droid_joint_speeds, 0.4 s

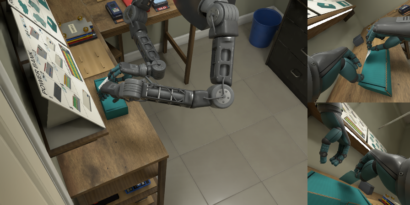R joints 40 -5 -90 80 -55 -104 95, 500 115 928, 82 -21 -52, 49 -19 85, 0, tips 15 40 124, 23 51 124, 6 53 126, -10 43 55. L joints 26 47 -28 102 80 -60 -36, 541 204 919, 11 -17 -98, -49 85 -20, 25, tips 15 -27 124, 21 -66 126, 4 -67 125, -13 -67 121. Torso joints 358. Base. Camera 773 1122 2110, -26 -54 -80, -90 43 0

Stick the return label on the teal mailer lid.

[-0.13, -0.06, 0.01, -0.14, -0.12, 0.04, 0.07, 1.00, 0.000, 0.000, 0.000, 0.000, 0.000, 0.000, 0.000, 0.000, 0.000, 0.000, 0.000, 0.000, 0.33, -0.21, -0.26, -0.18, -0.09, -0.32, -0.17, 0.74, 0.000, 0.000, 0.000, 0.000, 0.000, 0.000, 0.000, 0.000, 0.000, 0.000, 0.000, 0.000, 0.000, 0.000, 0.000, 0.000]
